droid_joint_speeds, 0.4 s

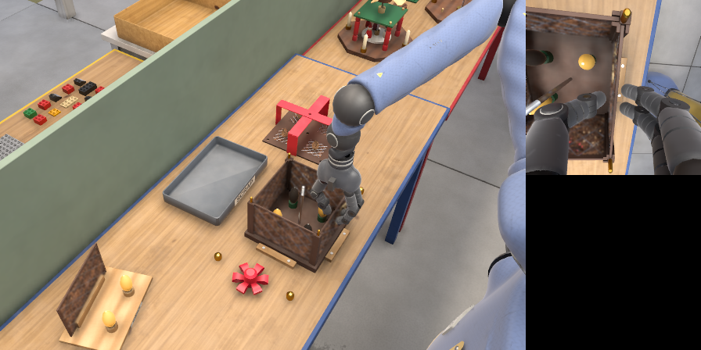R joints 128 53 -132 135 -69 12 -21, 533 -309 134, -6 0 -100, -99 -12 6, 21, tips 0 -23 177, 15 21 178, -15 21 178. Torso joints 635. Base. Camera 172 504 1161, 41 -56 -72, -79 -61 2

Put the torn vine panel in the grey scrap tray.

[-0.01, 0.00, 0.00, 0.00, 0.00, -0.01, 0.00, 0.94, 0.000, 0.017, -0.001, 0.000, -0.016, 0.000, 0.000, -0.016, 0.000, 0.000, 0.000, 0.000, 0.000]
